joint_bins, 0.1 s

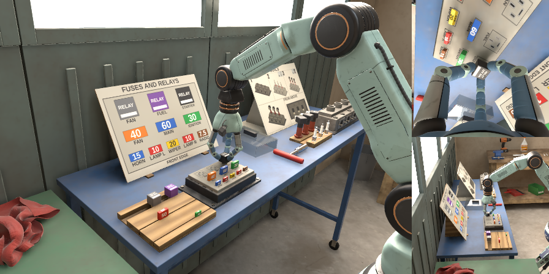R joints 21 21 92 4 57 -7, 470 -180 76, 1 0 -100, 96 -27 1, 26, tips 0 -18 145, 20 12 145, -18 12 146. Torso joints 186. Base. Camera 107 652 507, 43 -82 -38, -88 -48 4

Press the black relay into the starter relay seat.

128 128 129 128 127 128 20 128 131 126 124 126 125 132 125 124 128 128 128 128
